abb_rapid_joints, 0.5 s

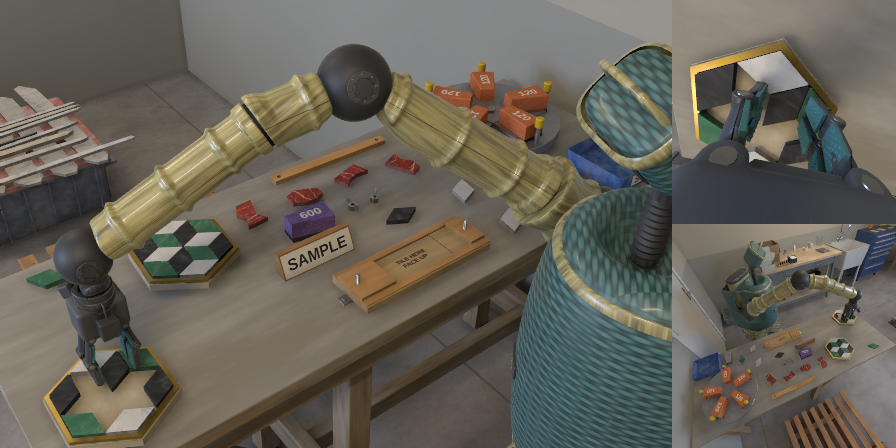R joints 128 -7 30 70 -22 -62 79, 862 96 49, 0 0 -100, -70 -72 0, 52. Torso joints 484. Base. Camera 341 913 1039, 13 -78 -62, -99 -17 0
MoveAbsJ [128.2,-6.6,30.0,70.2,-22.1,-62.5,79.1], vmax, fine, tool0;
g_MoveTo 51.9;
Set_torso [483.5];
Set_base [0.0,0.0,0.0];

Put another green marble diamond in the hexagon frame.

MoveAbsJ [131.4,-5.4,30.3,71.8,-21.2,-64.2,78.4], vmax, fine, tool0;
Set_base [0.2,0.0,0.0];
